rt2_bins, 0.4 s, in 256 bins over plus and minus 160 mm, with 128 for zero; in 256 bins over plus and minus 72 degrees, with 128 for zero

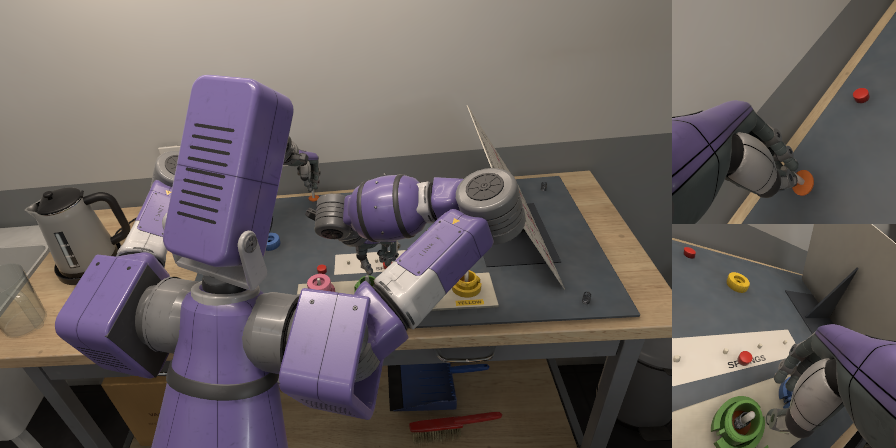R 425 -141 106, 0 0 -100, 82 -57 0, 30, tips 15 24 124, 24 69 125, 6 69 125, -10 40 66. L 735 129 90, 0 0 -100, -98 19 0, 0, tips 16 -40 124, 24 -53 125, 7 -55 126, -10 -40 61. Base. Camera -382 -394 855, 74 31 -59, 30 -95 -12

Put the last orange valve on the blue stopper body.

0 135 54 138 127 128 163 170 128 128 128 128 128 128 128 128 128 128 128 128 73 62 140 128 128 123 255 128 128 128 128 128 128 127 129 127 128 127 127 128 128 128
